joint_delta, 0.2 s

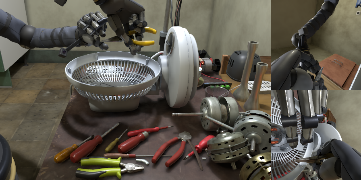R joints 113 13 -112 75 86 -52 -3, 681 -22 194, 38 -39 -84, 52 84 -15, 0, tips 15 49 119, 23 50 125, 6 52 122, -10 42 54, -22 41 50. L joints 41 34 -42 91 -21 35 51, 596 32 198, 59 -78 -20, 29 43 -85, 23, tips 15 -28 124, 24 -65 125, 6 -66 125, -10 -40 66, -21 -39 60. Torso joints 292. Camera 666 -646 396, 3 89 -45, 100 -2 2

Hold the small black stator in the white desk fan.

R502502501504500499501500t509522487i497484494m498482489r499500502l500500500 L500500500501500499500501t500500500m500500500r500500500l500500500
